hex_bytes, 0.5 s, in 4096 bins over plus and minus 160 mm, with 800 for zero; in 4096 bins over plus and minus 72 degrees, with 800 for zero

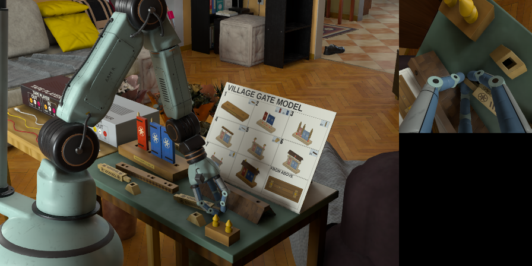R 48 793 1366, 40 88 -26, -74 48 48, 9, tips 0 -11 146, 12 6 146, -12 6 146. Base. Camera 812, 0 38 92, 100 1 0

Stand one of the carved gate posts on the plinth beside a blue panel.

81471B56E6CC80F7EBFFF800800800800800800800800800800800800
